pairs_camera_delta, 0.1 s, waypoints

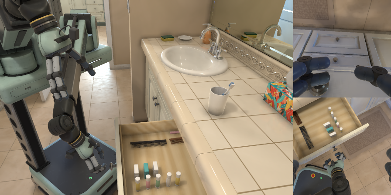R -190 -43 568, 37 84 39, -29 50 -82, 126, tips 0 -75 146, 12 74 147, -12 74 147. L -175 264 832, 48 70 53, -17 -52 84, 31, tips 0 25 130, 12 -23 130, -12 -24 130. Camera 690, 1 -85 -53

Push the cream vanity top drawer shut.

R: position x=+0 y=+0 z=+0 | L: position x=+2 y=+0 z=+0 grip=-1 thumb thumb_x=+0 thumb_y=+0 thumb_z=+0 middle middle_x=+0 middle_y=+0 middle_z=+0
